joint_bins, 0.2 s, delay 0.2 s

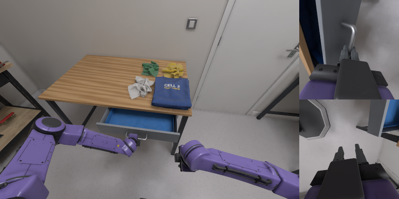R joints 52 49 103 138 -95 -114 25, 352 -110 888, 24 3 -97, 97 10 24, 38. L joints 74 38 56 103 -150 -66 38, 508 156 735, 64 0 -76, -76 0 -64, 12. Torso joints 780. Base. Head 8 45. Camera 133 11 1498, 70 10 -71, 14 -99 0

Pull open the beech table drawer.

128 128 128 128 129 128 128 103 124 132 129 136 125 121 131 16 127 128 128 128 128 128
